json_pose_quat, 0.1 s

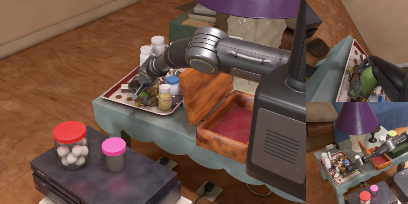R 654 -241 445, -5 -31 -95, 98 -22 2, 28, tips 18 21 97, 19 80 97, 6 50 71, -12 46 64, -26 44 58. Camera -132 650 1190, 54 -65 -54, -78 -62 -3
{"arm": {"position": [0.654, -0.241, 0.445], "rotation": [0.107, 0.770, 0.617, -0.121], "gripper": 0.028, "thumb": [0.018, 0.021, 0.097], "index": [0.019, 0.080, 0.097], "middle": [0.006, 0.050, 0.071], "ring": [-0.012, 0.046, 0.064], "little": [-0.026, 0.044, 0.058]}}

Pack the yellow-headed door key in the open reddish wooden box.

{"arm": {"position": [0.655, -0.242, 0.426], "rotation": [0.108, 0.771, 0.615, -0.122], "index": [0.019, 0.080, 0.098], "little": [-0.026, 0.044, 0.057]}}
